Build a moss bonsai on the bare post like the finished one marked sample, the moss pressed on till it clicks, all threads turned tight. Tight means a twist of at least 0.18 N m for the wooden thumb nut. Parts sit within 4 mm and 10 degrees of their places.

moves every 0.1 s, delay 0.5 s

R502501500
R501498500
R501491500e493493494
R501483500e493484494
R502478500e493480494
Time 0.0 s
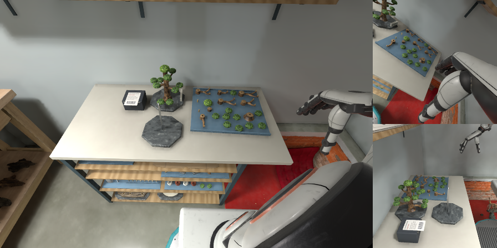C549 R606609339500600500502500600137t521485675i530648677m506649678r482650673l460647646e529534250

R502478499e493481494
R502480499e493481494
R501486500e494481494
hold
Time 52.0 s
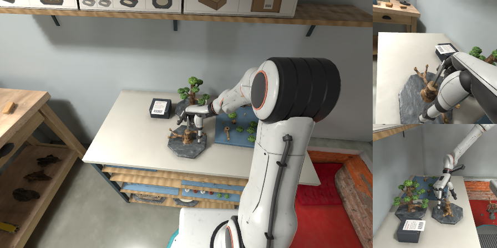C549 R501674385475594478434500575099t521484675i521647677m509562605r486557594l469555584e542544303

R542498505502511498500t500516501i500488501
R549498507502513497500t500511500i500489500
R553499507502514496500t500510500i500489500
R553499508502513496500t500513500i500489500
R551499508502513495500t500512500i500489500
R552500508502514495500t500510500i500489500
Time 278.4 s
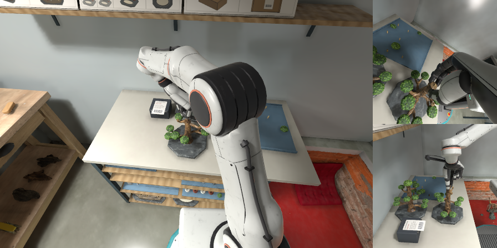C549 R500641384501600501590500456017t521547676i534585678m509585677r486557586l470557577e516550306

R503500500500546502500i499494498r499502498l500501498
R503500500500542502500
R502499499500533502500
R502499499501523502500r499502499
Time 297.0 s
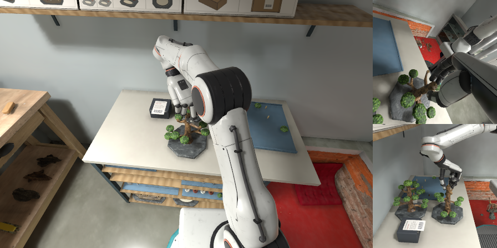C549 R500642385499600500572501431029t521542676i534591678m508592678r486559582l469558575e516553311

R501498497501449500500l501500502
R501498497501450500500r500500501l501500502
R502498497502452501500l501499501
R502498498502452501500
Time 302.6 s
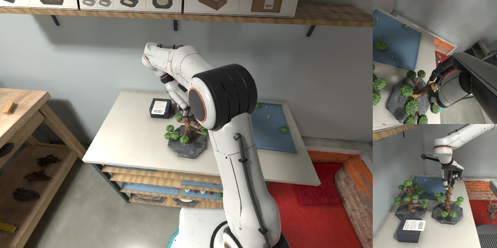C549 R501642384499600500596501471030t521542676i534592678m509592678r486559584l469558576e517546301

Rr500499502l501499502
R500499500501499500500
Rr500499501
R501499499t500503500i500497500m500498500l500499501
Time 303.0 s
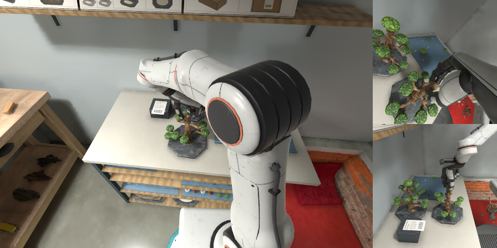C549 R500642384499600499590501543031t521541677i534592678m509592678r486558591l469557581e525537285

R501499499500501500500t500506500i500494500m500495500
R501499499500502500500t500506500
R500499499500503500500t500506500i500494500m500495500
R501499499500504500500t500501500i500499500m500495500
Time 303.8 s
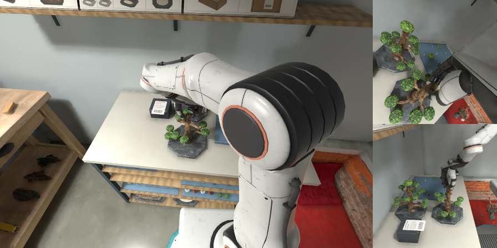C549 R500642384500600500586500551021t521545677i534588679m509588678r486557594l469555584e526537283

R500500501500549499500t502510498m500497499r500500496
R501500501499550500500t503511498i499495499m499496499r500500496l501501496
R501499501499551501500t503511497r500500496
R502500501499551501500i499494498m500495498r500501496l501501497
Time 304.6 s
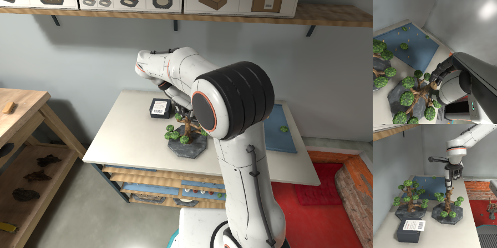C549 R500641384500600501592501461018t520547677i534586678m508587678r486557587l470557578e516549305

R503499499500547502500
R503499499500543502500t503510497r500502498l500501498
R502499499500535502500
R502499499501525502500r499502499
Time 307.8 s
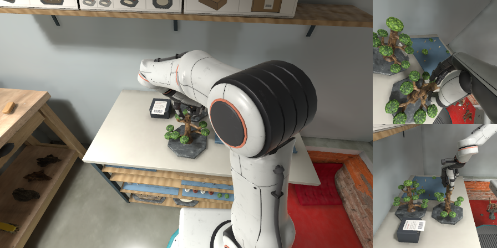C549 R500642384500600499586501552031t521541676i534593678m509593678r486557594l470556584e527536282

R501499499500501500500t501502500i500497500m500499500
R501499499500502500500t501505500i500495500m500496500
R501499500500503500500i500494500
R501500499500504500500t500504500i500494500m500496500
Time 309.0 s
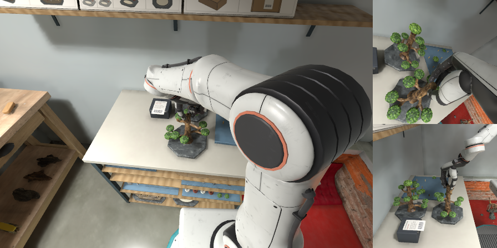C549 R500642384499600500582500558020t521546677i534587678m509586678r486557594l470555584e526536283

R502501500499555501500m500495498r500500496l501501496
R501501499499554501500t502509498r500500496
R501501499499554501500r500501496l500501497
R501501500499553502500r500501496l500501497
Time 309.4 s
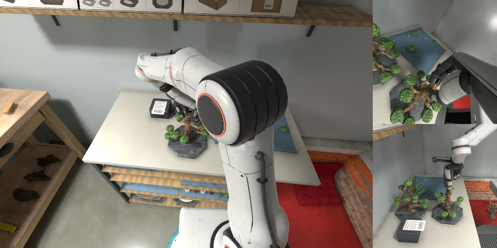C549 R500641384500600502599501484017t521547676i534585678m509587678r486557592l470556582e517547302

R502501499500551502500
R502500499500547502500r499501496l500501497
R501500499500537502500
R501500499500528502500
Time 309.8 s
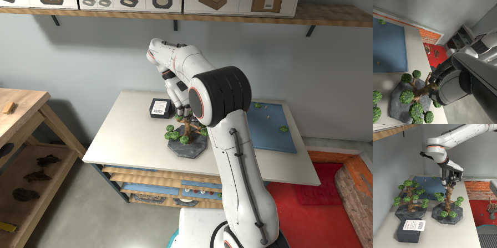C549 R500641385501600501554500416016t521548676i534584679m509586677r486557587l470557578e518558318

R501500499501516502500r500502498l500501499
R501500499501506502500
hold
Rr499502499
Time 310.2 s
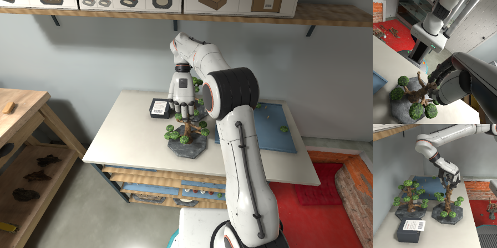C549 R500641385502600500483500401016t521548676i534584679m509586677r486558582l469558574e526558320

Rt501508498i499495498
R500500499501498501500t500503499i500498499m500499499r500500499
R500500499501496501500t500499500i500501500m500501500r501499500
R500500499500489500500
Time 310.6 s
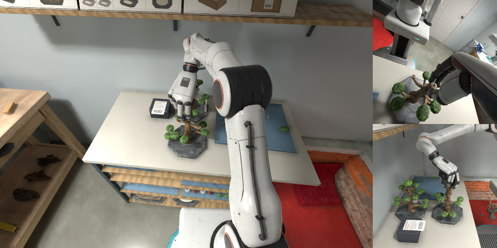C549 R501641385501600499463500407016t521548676i534584679m509586677r486560580l469559573e529557319

R500500499500480500500t500498500i499502500m500502500
R500500499500468500500t500498500i500502500m500503500
R500500499500458499500t500496500i500505500m500505500r500500501l500500501
R500500499500452499500t500494500i500507500m500506501r500497504l500499502
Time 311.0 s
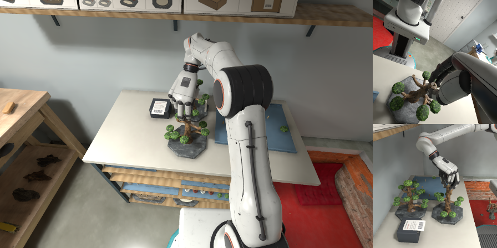C549 R500641385500600500465500406017t522547676i535585678m509586677r486561580l469559573e529556319

R500499498500449499500t500496500i499505500m500503501r499498509l501497508
R500498498501447499500i499502499r499499506l501498505
R500499498501447498500r500499504l502497505
R501498498500446498500r500500503l501498504
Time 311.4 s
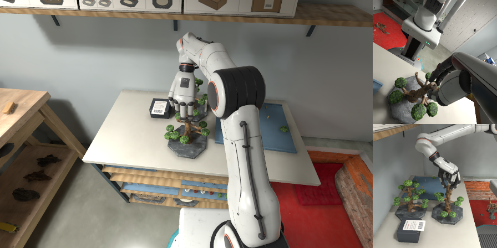C549 R500642384499600500501500400023t522544677i534588679m509589677r487560580l469559573e523559320

R501498498500447498500l501499505
R502497499501448499500r500500503
R501498498501447499500r500500503
R501497498501447500500r500500503l500500501
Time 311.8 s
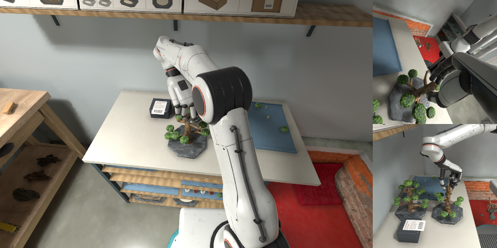C549 R500642384498600501571502429032t522540677i533593678m509593678r486558588l469557579e516553311

R501497498502449500500
R502497498502456500500
R501498498501465500500
R501498499501478500500
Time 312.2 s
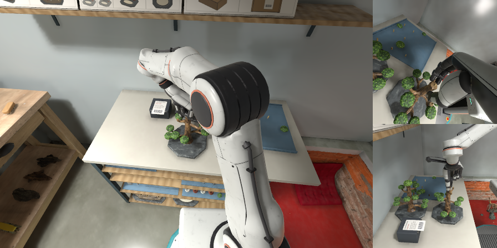C549 R501642384499600499600501502032t521540677i533593678m509593678r486557591l470555584e520542294

hold
hold
R501499499501500500500
hold
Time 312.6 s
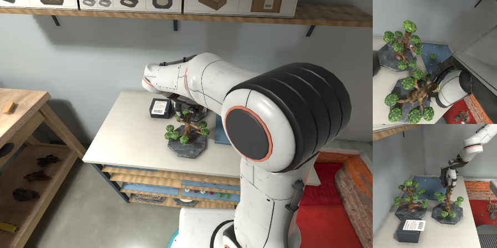C549 R500642384499600499575501566032t521540677i533593678m509593678r486557594l470555584e530535278

Rt500501500m500498500
Rt500505500i500496500m500494500
R501499499500501500500
R501499499500503500500t500505500i500496500m500494500
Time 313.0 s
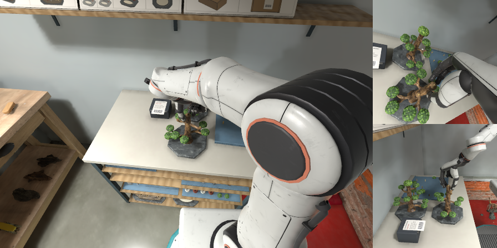C549 R500642384500600500566500575032t521540677i533593678m509593678r486557594l470555584e531534276

R501500499500504500500t500504500i500496500m500494500
R501500499500504500500t500504500i500496500m500498499
R500500499500505500500t500499500i500496500m500500499
R500500500500518500500t500503499i500500499m500497499
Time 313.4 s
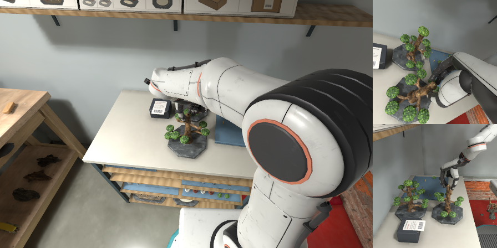C549 R500642384500600500566500575027t522542677i533591678m509589678r486557594l470555584e531534276

R501499500500536500500t501507498i500498499m500494498r500500497l500501498
R500500500499546500500t501511497i499497499m500492498r500500496l501501496
R500500501499548500500m500495498r500500496
R501500501499550500500i499496499m500495498r500500496l501501496
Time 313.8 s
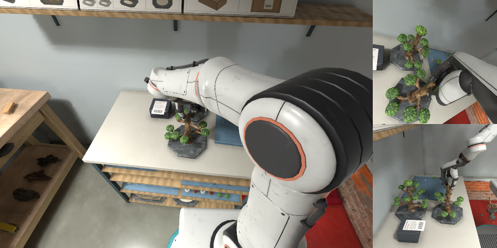C549 R500642384500600500571500570020t521545677i534587678m509587678r486557594l470555584e530534277

R501500501499549500500r500500496l501501496
R501501501499548500500r500500496
R502500501499548501500t502509498r500501496l500501497
R502500501499549501500r500501496l500501497
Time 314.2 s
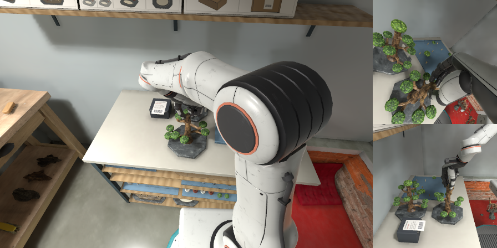C549 R500642384499600501597500524017t521547676i534587678m509584678r486557590l470556582e520541292

R503500501499548501500
R503500501500548501500r499501497l500501497
R503500500500548501500
R503500500500546502500t503509498r499502498
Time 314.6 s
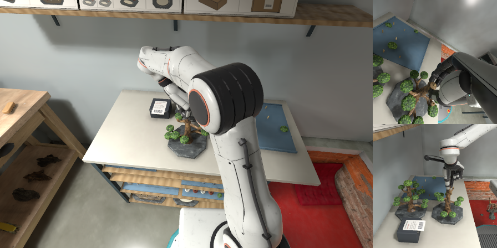C549 R500641384500600501587500451017t521547676i534586678m509584678r486557586l470557577e516552309

R504500500500543502500
R504500499500536502500
R503500499500526502500r500502499l500501499
R503499499501516501500
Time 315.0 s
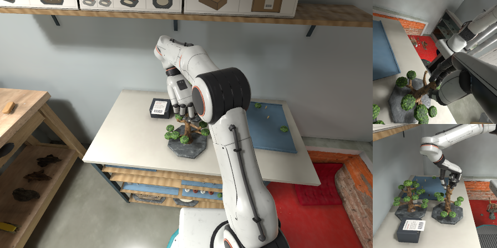C549 R500642384501600501531500405017t521547676i534587678m509584678r486559582l470559574e521559320

hold
hold
Rt503508498
R503498499t501504499i500498499m500498499
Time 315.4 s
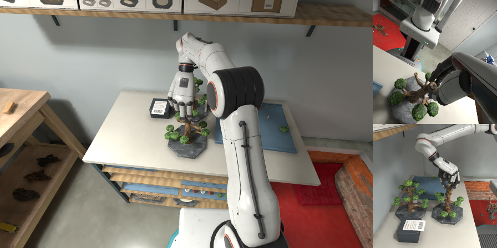C549 R500642384501600499473500404017t521547676i534586678m509584678r486560580l469559573e528557320

R503494499t500499500i500501500m500501500
R503488499
R502481499t500498500i500502500m500501500
R503479496500499500500t500498500i500503500m500501499
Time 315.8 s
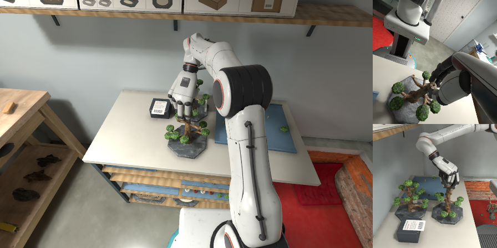C549 R500642384500600500464500407017t521547677i534586678m509584678r486561580l469560572e529556319

R509485483500494500500t500495500i500506500m500507500r500499502l500499502
R516495468500489500500t500495500i500504500r500500505l501496504
R518508462500486500500r500499506l501498505
R517519465499485500500r500499504l501498508
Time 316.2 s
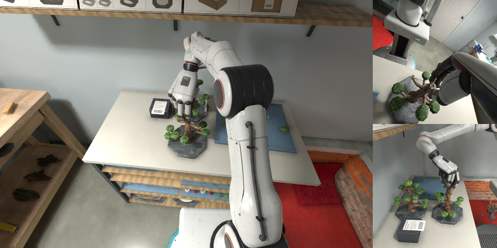C549 R501638384500600500464500407020t521546677i534587678m509586678r486561580l469560572e529555318

R515529470498484499500r500496506l501499506
R513533476499485499500r500497507l500500504
R508530484499491499500l500500503
R504525491
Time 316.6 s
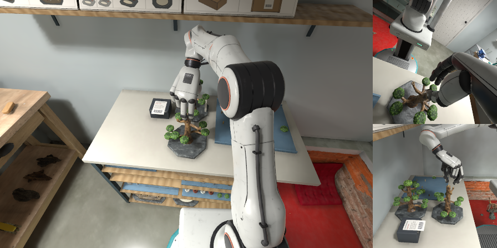C549 R505634376499600501475501403030t521541677i534593678m509592678r486561583l469557575e531548309

R502514496499499500500r500500502
Rl501499501
hold
hold
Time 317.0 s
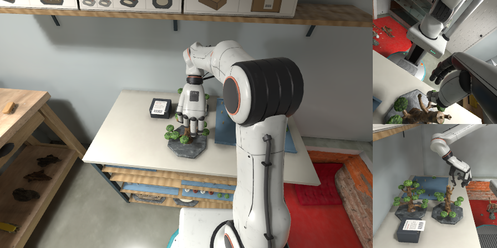C549 R511647365500600501497501400032t521540677i534593678m509593678r486557591l469556582e530545304

R501499500
R502499501
R503499501
R503499501
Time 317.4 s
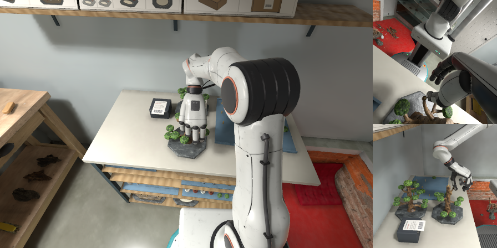C549 R512652363500600500498500400032t521540677i534593678m509593678r486557594l470555584e530546306

R503499501
R502500501
hold
R501499500
hold
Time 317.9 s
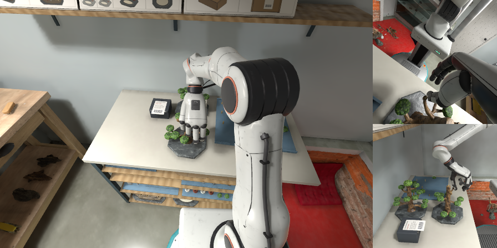C549 R512652364500600500498500400032t521540677i534593678m509593678r486557594l470555584e530546306

hold
R500498497
R499496496
R500488497
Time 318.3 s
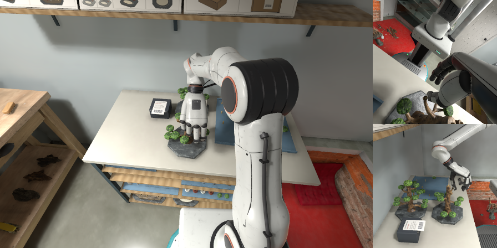C549 R513652365500600500498500400032t521540677i534593678m509593678r486557594l470555584e530546307

R497481499
R479479501
R461482505
R457479514
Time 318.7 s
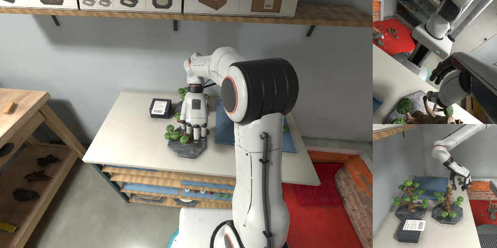C549 R513652364500600500498500400032t521540677i534593678m509593678r486557594l470555584e530546306

R465478522
R473486525
R480500523
R484511521
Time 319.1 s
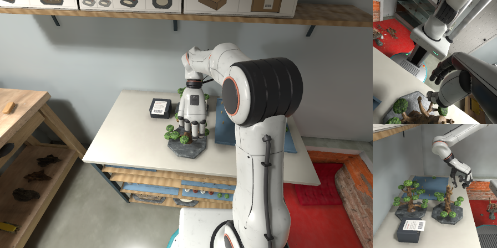C549 R506644365500600500498500400032t521540677i534593678m509593678r486557594l470555584e527546306

R485519518
R486526517
R488530515
R492531511
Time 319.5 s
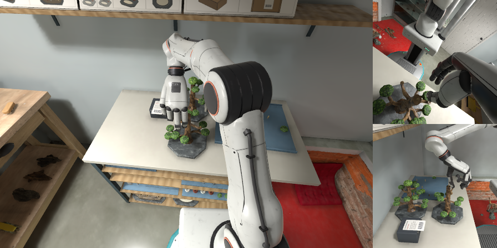C549 R491637374500600499498499400032t521540677i534593678m509593678r486557594l470555584e521554314

R496527506
R500516502
hold
hold
